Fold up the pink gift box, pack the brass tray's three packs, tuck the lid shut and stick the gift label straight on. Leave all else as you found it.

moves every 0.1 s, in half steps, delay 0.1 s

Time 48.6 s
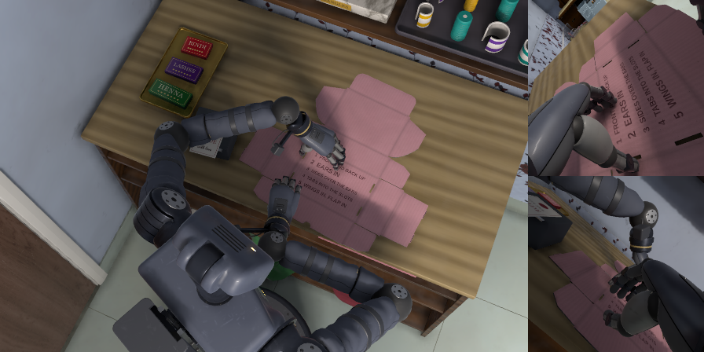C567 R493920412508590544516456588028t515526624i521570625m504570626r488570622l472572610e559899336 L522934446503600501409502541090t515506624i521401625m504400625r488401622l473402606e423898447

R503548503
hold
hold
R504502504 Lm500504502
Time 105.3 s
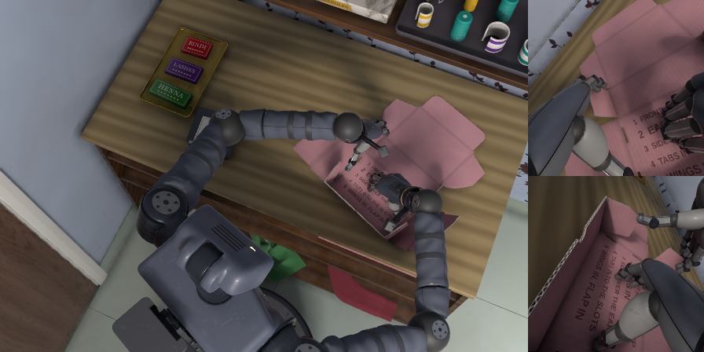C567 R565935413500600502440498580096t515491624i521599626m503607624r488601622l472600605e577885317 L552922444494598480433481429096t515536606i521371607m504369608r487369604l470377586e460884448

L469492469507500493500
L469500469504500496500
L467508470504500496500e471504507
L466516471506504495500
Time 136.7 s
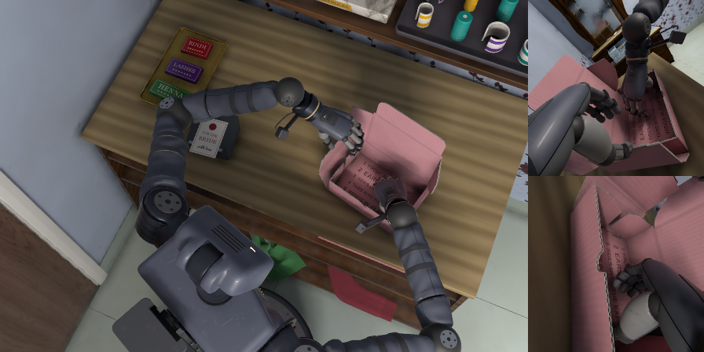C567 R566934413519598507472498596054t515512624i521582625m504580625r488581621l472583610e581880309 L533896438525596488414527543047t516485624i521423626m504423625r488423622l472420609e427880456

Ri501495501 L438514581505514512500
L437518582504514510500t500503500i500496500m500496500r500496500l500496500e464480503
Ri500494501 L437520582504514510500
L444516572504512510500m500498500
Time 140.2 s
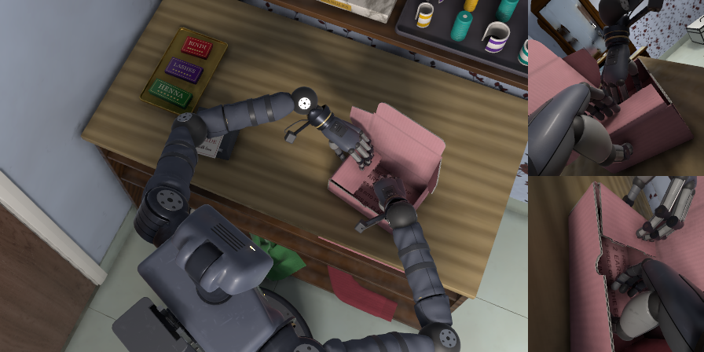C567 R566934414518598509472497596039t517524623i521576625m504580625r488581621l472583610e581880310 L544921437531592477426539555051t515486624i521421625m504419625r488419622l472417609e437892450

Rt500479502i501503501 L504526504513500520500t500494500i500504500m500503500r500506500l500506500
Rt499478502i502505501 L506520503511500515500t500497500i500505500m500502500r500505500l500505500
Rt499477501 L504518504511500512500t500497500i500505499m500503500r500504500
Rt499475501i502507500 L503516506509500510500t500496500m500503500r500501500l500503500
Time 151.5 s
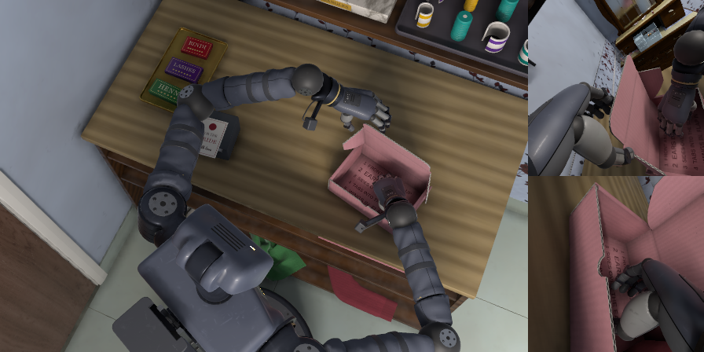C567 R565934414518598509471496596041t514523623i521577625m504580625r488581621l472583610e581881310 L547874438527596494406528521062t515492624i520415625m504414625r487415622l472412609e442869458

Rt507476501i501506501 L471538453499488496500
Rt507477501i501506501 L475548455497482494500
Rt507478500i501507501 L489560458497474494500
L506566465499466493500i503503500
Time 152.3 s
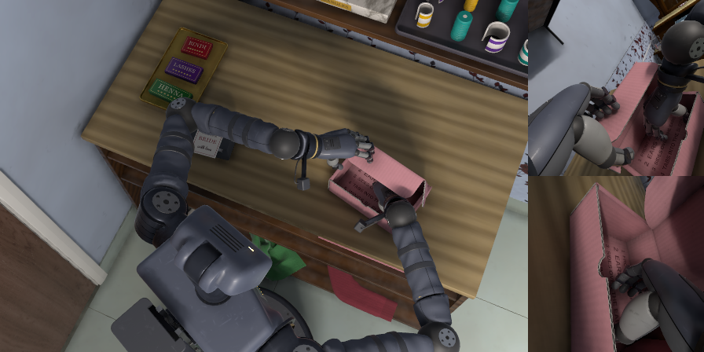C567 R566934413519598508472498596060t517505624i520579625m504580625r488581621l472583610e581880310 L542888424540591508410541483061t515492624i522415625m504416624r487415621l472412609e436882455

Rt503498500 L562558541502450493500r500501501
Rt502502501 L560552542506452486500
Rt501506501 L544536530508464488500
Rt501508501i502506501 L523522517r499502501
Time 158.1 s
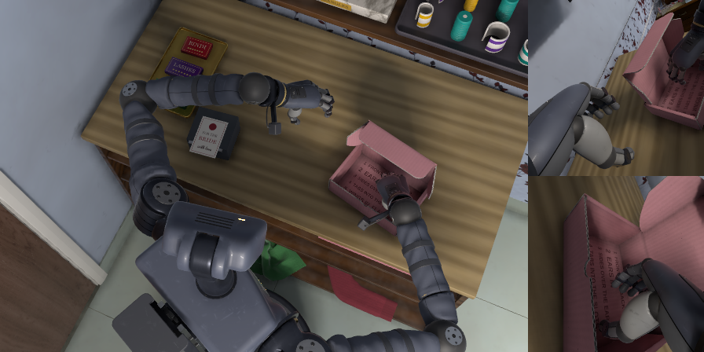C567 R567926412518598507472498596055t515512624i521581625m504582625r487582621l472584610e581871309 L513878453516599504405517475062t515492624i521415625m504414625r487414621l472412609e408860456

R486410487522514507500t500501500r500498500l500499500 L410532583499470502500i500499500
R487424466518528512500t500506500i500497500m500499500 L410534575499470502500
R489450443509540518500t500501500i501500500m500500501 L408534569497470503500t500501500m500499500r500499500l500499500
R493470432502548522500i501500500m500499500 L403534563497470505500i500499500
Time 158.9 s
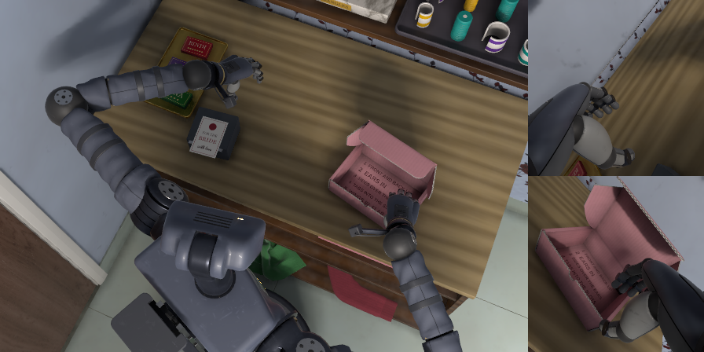C567 R566905391505599512524487596052t515513624i521580625m504581625r488581621l472583609e582868286 L469893482509599506425511434065t515494624i521413625m504413625r487412621l473411609e373835438

R579496430493516504500 L389536533499468502500t500502500i500498500m500498500r500498500e469450454
R582484443496498501500 L387536534499468504500
R584468459504480499500 L389538533497470505500i500499500l500499500
R578456475510464497500 L395544534497476505500i500499500
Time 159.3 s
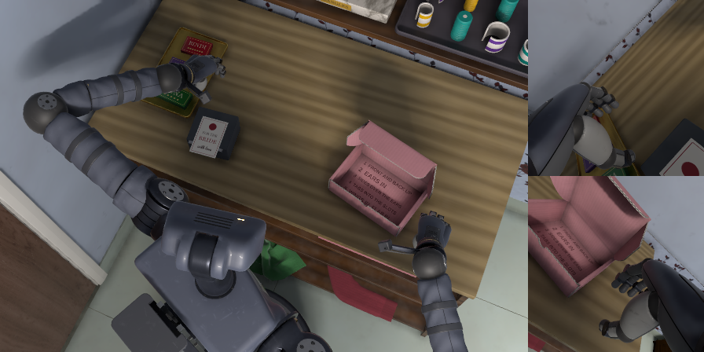C567 R583902377503600510530490595052t515513624i521580625m504581625r488581621l472583609e581861271 L445901489506600506443509418069t515495624i521411625m504411625r487410621l472409608e366823428

R567454489512456497500 L404546535499482502500
R541468498510470497500 L418548536501490502500
R513488501 L429548535501494502500
L434548534
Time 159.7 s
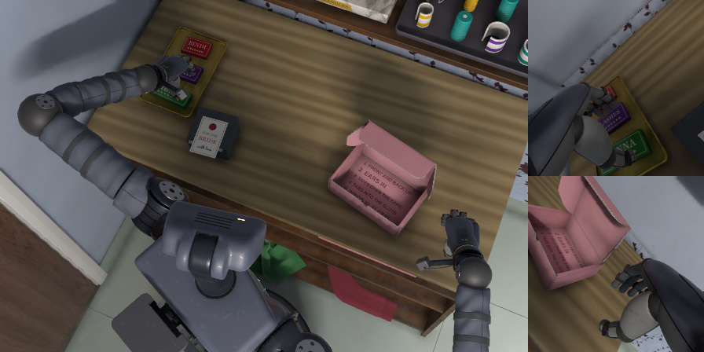C567 R595895375501599517507483598052t515513624i521580625m504581625r488581621l472583609e580856265 L425911497503600506453507412070t515496624i521411625m504411625r487410621l472408608e365820425

L440544530
L464528520
hold
hold
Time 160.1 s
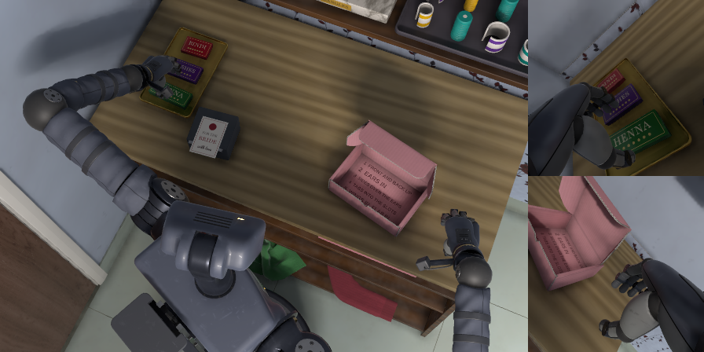C567 R595894375501599517507483598052t515513624i521580625m504581625r488581621l472583609e580856265 L415919502503600506454507412070t515496624i521411625m504411625r487410621l472408608e367820428

hold
hold
hold
L499500498
R498500499 L498498494
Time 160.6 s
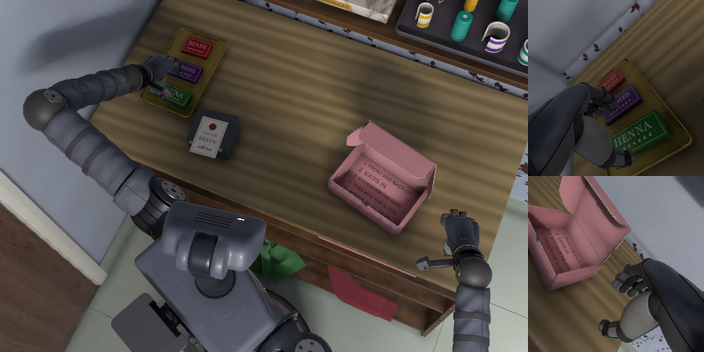C567 R595894375501599517507483598052t515513624i521580625m504581625r488581621l472583609e580856265 L415919502503600506454507412070t515496624i521411625m504411625r487410621l472408608e367820428

R498498499 L496494493
hold
hold
R500500500
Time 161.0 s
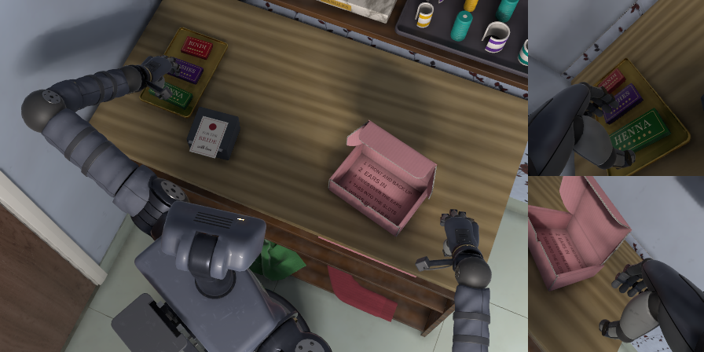C567 R595894375501599517507483598052t515513624i521580625m504581625r488581621l472583609e580856265 L414918501503600506454507412070t515496624i521411625m504411625r487410621l472408608e367820427

hold
Li500501500l500501500
L500518500
L500546500
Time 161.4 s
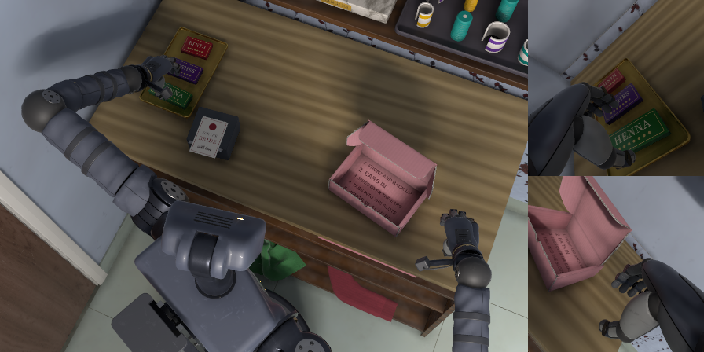C567 R595894375501599517507483598052t515513624i521580625m504581625r488581621l472583609e580856265 L414918501503600506454507412070t515496624i521411625m504411625r487410621l472409609e367820427

L501554502
L501548502
L498540501
L499532498
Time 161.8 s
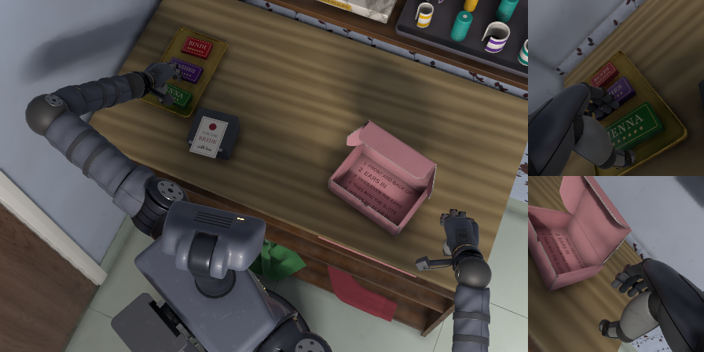C567 R594894375501599517507483598052t515513624i521580625m504581625r488581621l472583609e580856265 L414928501503600506454507412069t515496624i521411625m504411625r487410621l472409608e366829429

L500520500
Lt501497500i500502500m500502500r500502500l500502501
Lt501489500i500511500m500510500r500511500l500513501
Lt502486501i500513500m500512500r500513500l500514501
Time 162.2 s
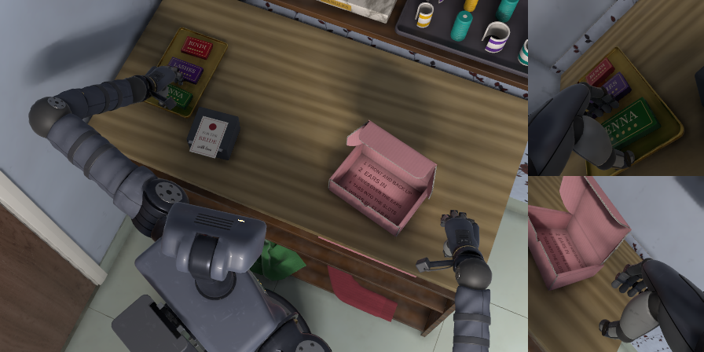C567 R595894374501598517507483598052t515513624i521580625m504581625r488581621l472583609e580856265 L414931501503600506454507412069t513496624i521412625m504411625r487411621l472409609e366832430

L499512502t502486501i500512500m500512500r500512500l500511500
Lt502487501i500498500m500505500r500505500l500502499
Li500495500m500505500r500504500l500502500
Lt503489500
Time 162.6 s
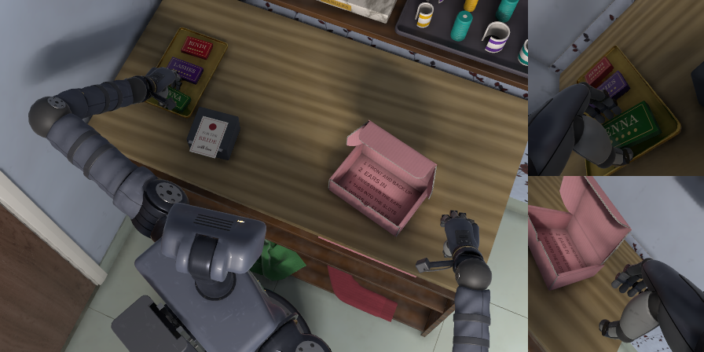C567 R595894374501598517507483598052t515513624i521580625m504581625r488581621l472583609e580856265 L414931500502600505454506412052t512491624i521424625m504424625r487424621l472424609e366831430

hold
Lt503488500
Lt503497500i500501500r500502500l500502500
Lt503493500i500503500m500502500
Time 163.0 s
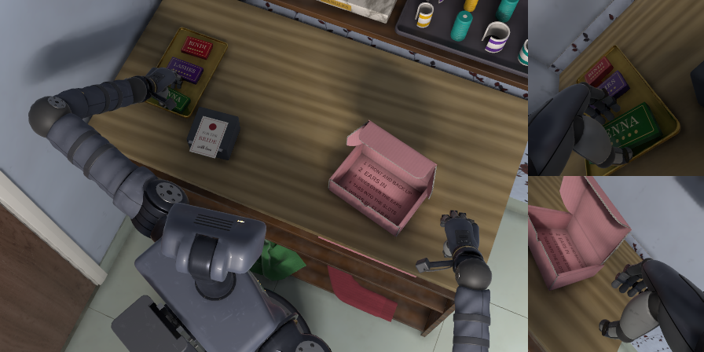C567 R595894374501598517507483598052t515513624i521580625m504581625r488581621l472583609e580856265 L414931500502600505454505412053t512491625i521419625m504427626r487427621l472425610e366831430

Lt503488499i500505500m500503499
Lt504485499i500506500m500503499r500499500l500499500
Lm500503499r500501500l501500500
Lt504484499i500504499m500504499r500503500l500502500
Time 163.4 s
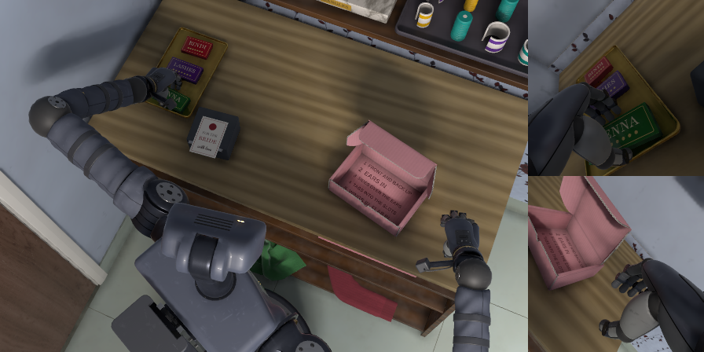C567 R595894374501598517507483598052t515513624i521580625m504581625r488581621l472583609e580856265 L414931500502600505454505412050t512491624i521424625m504428625r487428621l472426610e366831430

Lt503484499i500503499m500505499l500503500
Lt503483499r500503500l500503500
Lt501486499i500502500m500506499r501502500
L499486504t500486499r501503499
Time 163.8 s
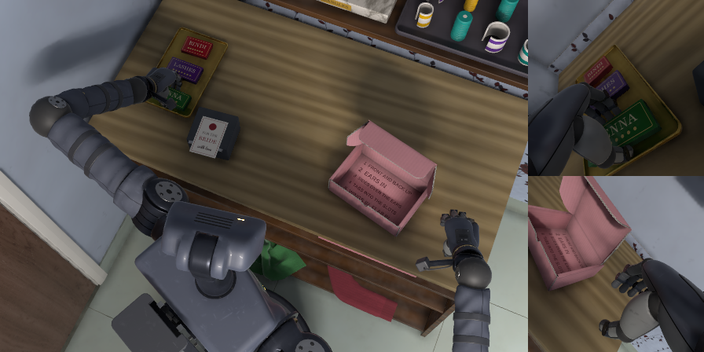C567 R595894375501599517507483598052t515513624i521580625m504581625r488581621l472583609e580856265 L414933501502600506453506412046t515488624i521427624m504428625r487428622l472429610e366832430

L499460502t499486499
L499430502t498487499m501507499
L498406501
L519402495
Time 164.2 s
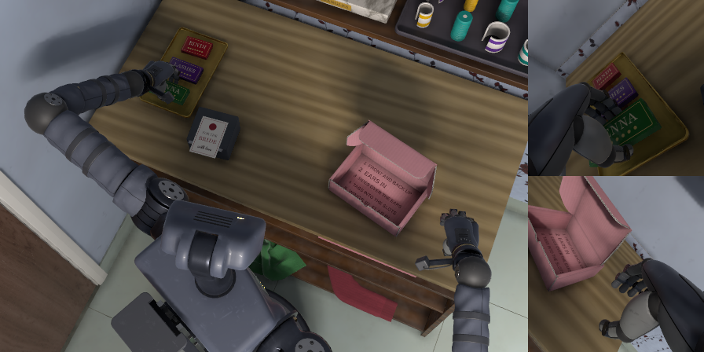C567 R594894375501599517507483598052t515513624i521580625m504581625r488581621l472583609e580856265 L414922502503600506454507412045t515488624i521427625m504428626r488428621l472430610e366826429

L545410488501502498500e507444480
L574436481499504498500t497488499m500508498r500502500e494488485
L597464475500504500500e490526503
L612486471502504499500
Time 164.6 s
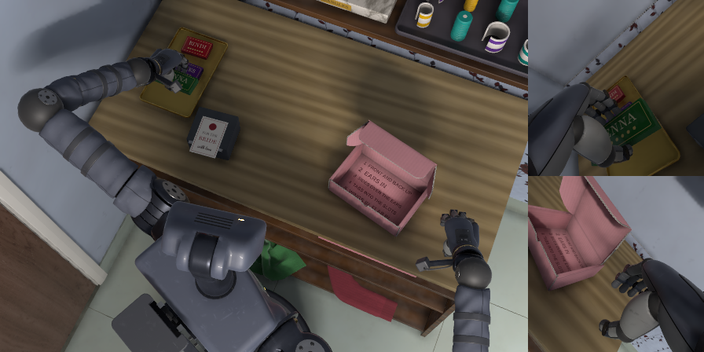C567 R595894375501599517507483598052t515513624i521580625m504581625r488581621l472583609e580856265 L426905498504600506452507412045t514488624i521427625m504428626r488428621l472430610e367814425

L618496469501506498500
L622500468501506498500
L622502468502504499500
L621500466502504499500
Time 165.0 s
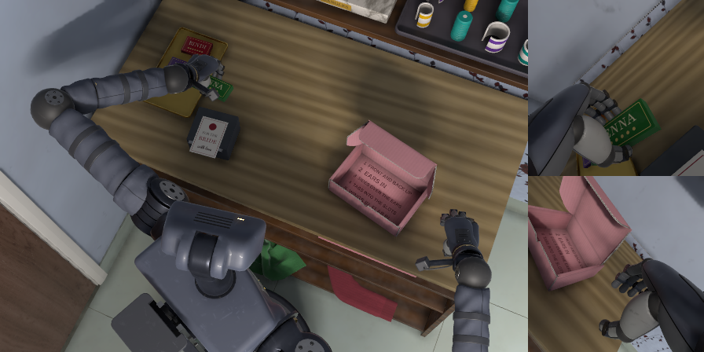C567 R595894375501599517507483598052t515513624i521580625m504581625r488581621l472583609e580856265 L452904492505600507449509414045t513488624i521427625m504428626r488428622l472430610e369826432

L618500463501506498500
L615500456501506498500
L613502448502506499500
L608502437502506499500
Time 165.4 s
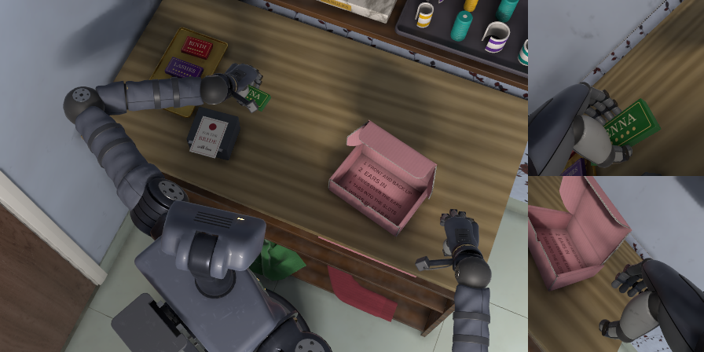C567 R595894375501599517507483598052t515513624i521580625m504581625r488581621l472583609e580856265 L477904483506599508446510416045t513488624i521427625m504428626r488428622l472430610e380846444

L604500430501506498500
L595500421502504499500e592570528
L587500413502504499500e596562520
L579500405502506499500e596556512
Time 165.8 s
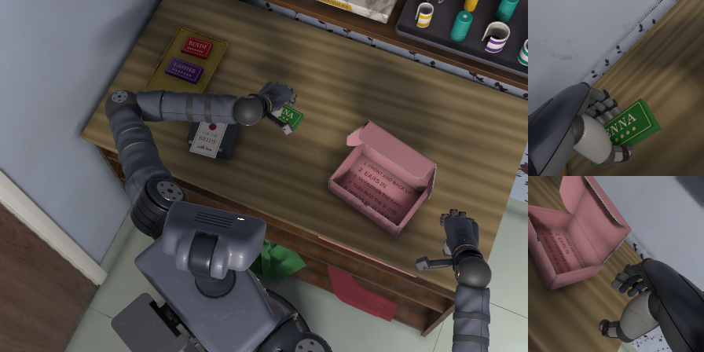C567 R595894375501599517507483598052t515513624i521580625m504581625r488581621l472583609e580856265 L499904467507599510443512419045t513488624i521427625m504428626r488428622l472430610e399864451

L570502397t497487499m500508497e599554505
L565500392502504499500e603550498
L562500391501506498500e607548489
L561500391e611544481
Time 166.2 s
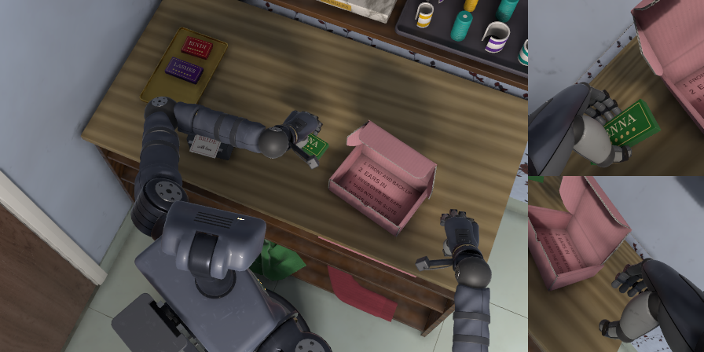C567 R595894375501599517507483598052t515513624i521580625m504581625r488581621l472583609e580856265 L515904445508599511440513421045t512488625i521427625m504428626r488428622l472430610e421875453

L559500394500504500500e615538472
L542500425500504500500e581522477
L517500469
L501500496
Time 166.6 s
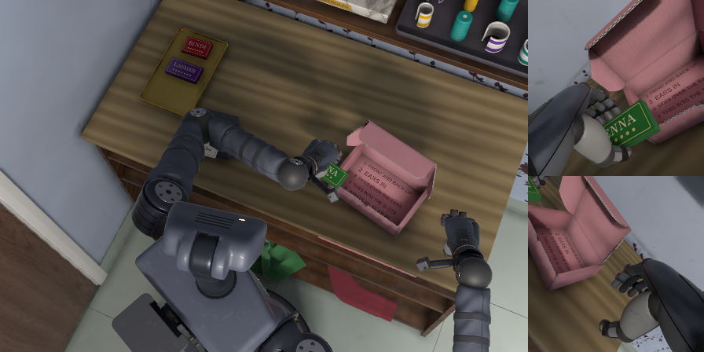C567 R595894375501599517507483598052t515513624i521580625m504581625r488581621l472583609e580856265 L526904426509599511438514423045t512488625i521427625m504428626r488428622l472430610e443883448

hold
hold
hold
L535500483502500499500t500487498i500501500
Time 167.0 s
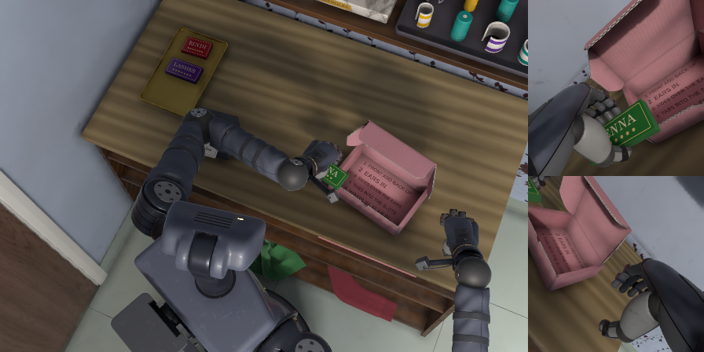C567 R595894375501599517507483598052t515513624i521580625m504581625r488581621l472583609e580856265 L526904426509599510438514423045t512488625i521427625m504428626r488428622l472430610e443883448

L566500466
L580500458502500499500
L582500458503500497500
L581502460e577494463
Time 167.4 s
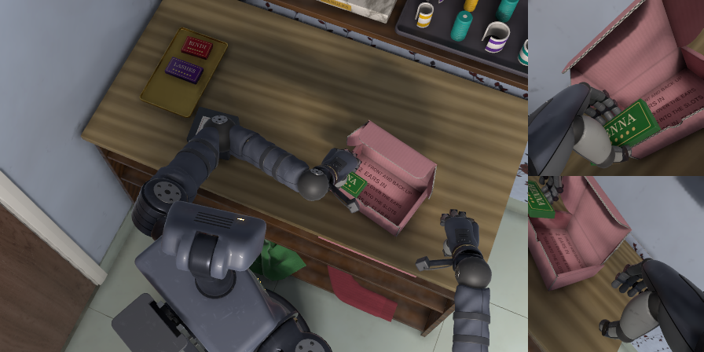C567 R595894375501599517507483598052t515513624i521580625m504581625r488581621l472583609e580856265 L539905419509599512438515423045t513488624i521427625m504428626r487428622l472430610e456885443

L578504467
L573514493498500501500
L565528520497500503500
L547544531495500503500
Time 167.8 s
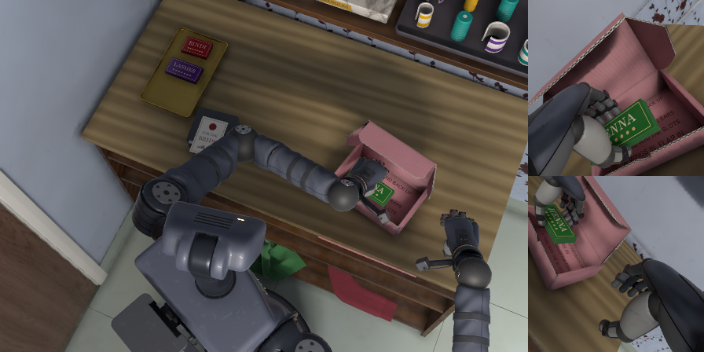C567 R595894375501599517507483598052t515513624i521580625m504581625r488581621l472583609e580856265 L556907415509599512438515423045t513488624i521427625m504428626r487428622l472430610e471884435

L528556528493500504500
L513564517495500503500e491516496
L504566507496500501500e488518495
L499568504496500501500e488522493
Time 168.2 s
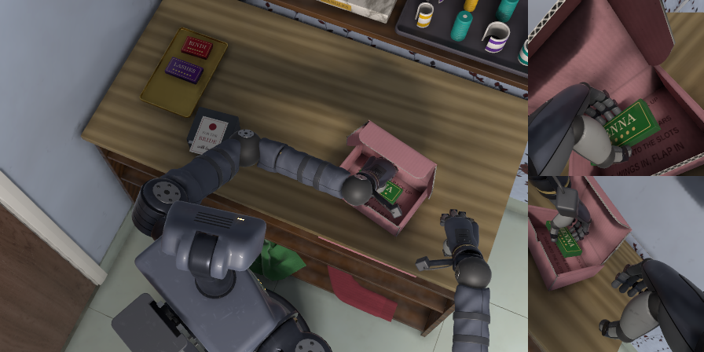C567 R595894375501599517507483598052t515513624i521580625m504581625r488581621l472583609e580856265 L562920420506600508438510422045t513488624i521427625m504428626r487428622l472430610e472886433

L499564504497500503500
L501548502
L500530500t499491499m501507498r500501500
L498514501t499497500i500501500m500502499
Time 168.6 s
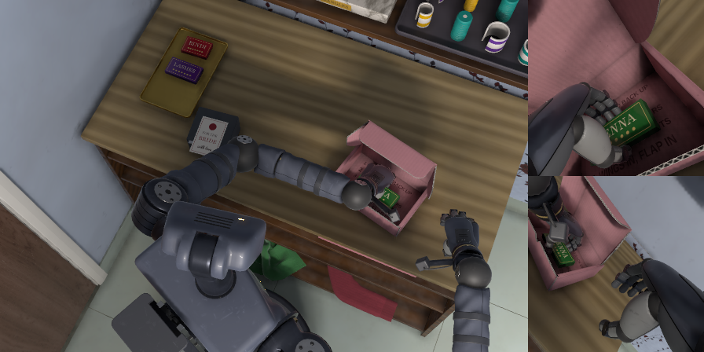C567 R595894375501599517507483598052t515513624i521580625m504581625r488581621l472583609e580856265 L562932420504600506438507422045t513488624i521427625m504428626r487428622l472430610e470890431

Lt500501500i500499500m500499500r500499500l500499500
L498504499498500501500t500502500i500497500m500498500r500498500l500497500
Lt500503500i500496500m500497500r500497500l500496500
Lt500504500i500495500m500496500r500496500l500495500
